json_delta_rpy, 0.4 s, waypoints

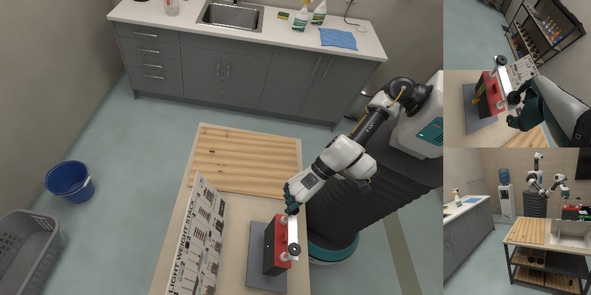R 569 -307 369, 0 0 -100, 94 -35 0, 34, tips 15 14 124, 15 83 125, 7 44 74, -10 40 66, -21 39 59. Base. Camera 971 -378 1048, -53 -29 -80, -56 83 7

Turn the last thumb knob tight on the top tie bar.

{"arm": {"position": {"x": -12.4, "y": -3.5, "z": -0.6}, "rotation": {"roll": 0.1, "pitch": 0.1, "yaw": 0.0}, "grip": 0.21, "thumb": {"thumb_x": 0.1, "thumb_y": 0.0, "thumb_z": 0.0}, "index": {"index_x": 0.3, "index_y": -9.3, "index_z": 0.0}, "middle": {"middle_x": 0.0, "middle_y": 0.0, "middle_z": 0.1}, "ring": {"ring_x": 0.0, "ring_y": 0.0, "ring_z": -0.3}, "little": {"little_x": 0.3, "little_y": 0.0, "little_z": 0.0}}, "base": {"forward": -0.1, "left": -0.3, "turn_left": 0.0}}
